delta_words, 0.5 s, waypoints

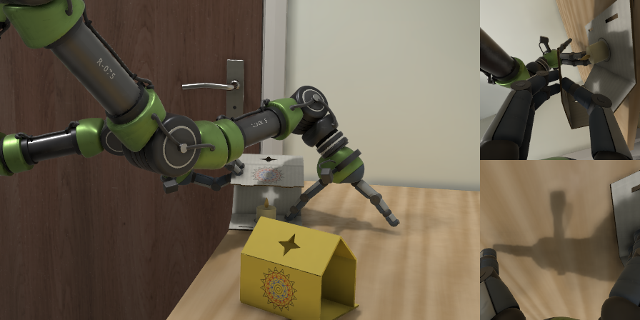R 205 460 1491, 6 100 -2, -93 6 37, 126, tips 0 -102 128, 12 103 128, -12 103 128. L -3 363 1522, 99 6 -15, 2 88 48, 0, tips 0 8 144, 12 -7 147, -12 -4 145. Base. Camera 465, 0 22 98, 100 -2 0

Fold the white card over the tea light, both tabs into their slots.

R down 4 near 1 tipnear 1 tipright 1t500499499i500498501m500498501 L left 3 down 24 near 47 tipaway 44 tipright 3t500475485i500525486m500519489 B500500500
